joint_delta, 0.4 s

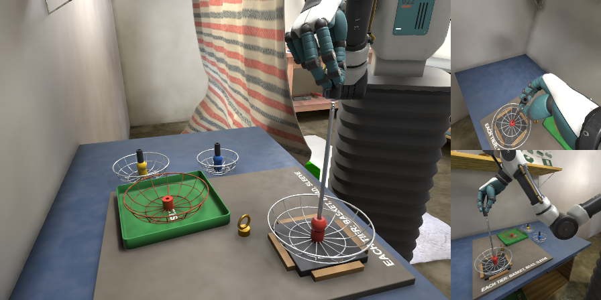R joints 50 -3 98 -3 -104 32, 620 -196 1198, 17 33 -93, 91 -42 2, 8, tips 15 36 124, 24 59 125, 6 60 125, -10 43 56, -22 42 51. Torso joints 433. Base. Camera 1127 -207 1290, -87 -29 -40, -31 95 -2

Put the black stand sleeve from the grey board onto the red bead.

R465487523472533479492t501511496i499496498m500495498r500500500l501499501 B500500500
